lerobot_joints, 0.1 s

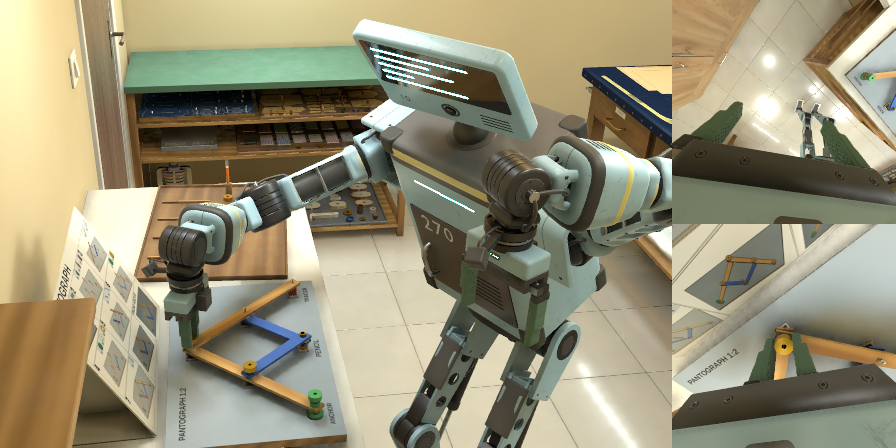R joints 92 19 -55 61 58 -104 83, 630 -195 71, 0 0 -100, -78 -63 0, 23. L joints 1 132 34 85 128 -99 18, 452 418 389, 0 0 -100, 0 -100 0, 110. Torso joints 444. Base. Camera 1245 1063 1067, -54 -70 -47, -79 61 1
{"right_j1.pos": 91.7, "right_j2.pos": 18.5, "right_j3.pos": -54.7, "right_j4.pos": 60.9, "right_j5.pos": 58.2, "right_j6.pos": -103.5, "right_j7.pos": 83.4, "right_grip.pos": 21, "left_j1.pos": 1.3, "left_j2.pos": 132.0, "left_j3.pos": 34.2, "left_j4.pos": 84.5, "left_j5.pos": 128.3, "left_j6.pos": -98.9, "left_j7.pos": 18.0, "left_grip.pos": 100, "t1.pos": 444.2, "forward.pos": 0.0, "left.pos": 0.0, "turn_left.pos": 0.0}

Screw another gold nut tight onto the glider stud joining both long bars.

{"right_j1.pos": 89.9, "right_j2.pos": 17.2, "right_j3.pos": -50.5, "right_j4.pos": 60.7, "right_j5.pos": 54.3, "right_j6.pos": -105.2, "right_j7.pos": 109.5, "right_grip.pos": 16, "left_j1.pos": 1.3, "left_j2.pos": 132.0, "left_j3.pos": 34.3, "left_j4.pos": 84.5, "left_j5.pos": 128.3, "left_j6.pos": -98.9, "left_j7.pos": 18.0, "left_grip.pos": 100, "t1.pos": 444.1, "forward.pos": 0.0, "left.pos": 0.0, "turn_left.pos": 0.0}
